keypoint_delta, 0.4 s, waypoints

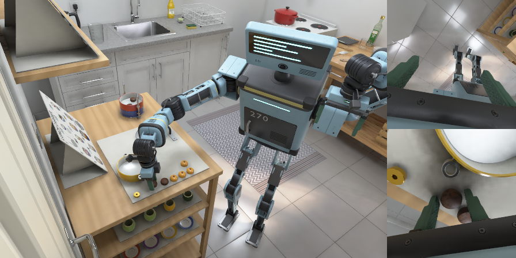R -124 946 809, 14 99 -1, 7 1 100, 46. L 513 535 740, 0 100 0, -85 0 53, 110. Base. Camera 970, 4 62 79, 100 -6 0

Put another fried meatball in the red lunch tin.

R500500500500500506499500494 L500500500 B500500500
